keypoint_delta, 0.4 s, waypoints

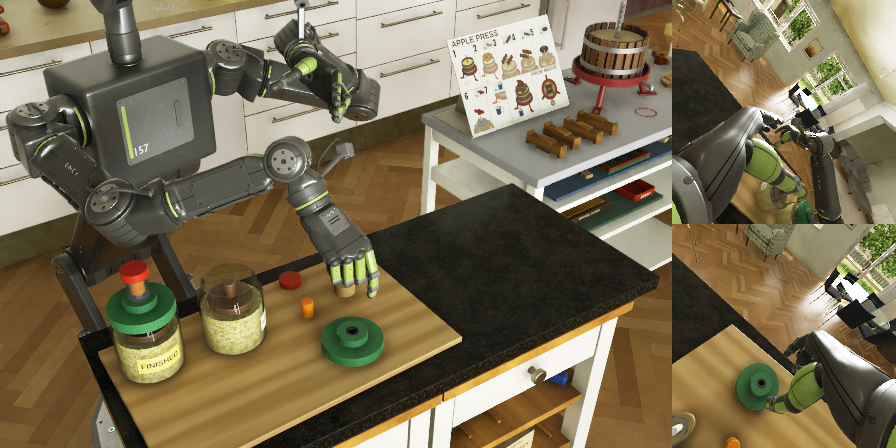R 13 736 939, 6 100 6, 69 0 -72, 49, tips 15 3 124, 15 90 126, 6 44 74, -10 40 66, -21 40 60. L -62 532 1202, -35 10 -93, -93 -16 34, 96, tips 15 12 123, 21 -106 124, 4 -106 125, -13 -107 122, -28 -104 102. Base. Camera 888, -1 56 83, 100 2 0

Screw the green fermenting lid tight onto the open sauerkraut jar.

R509568505487502480486502492t500501500i499500500m500500500l499500500 L469595435493528510493503501 B500500500
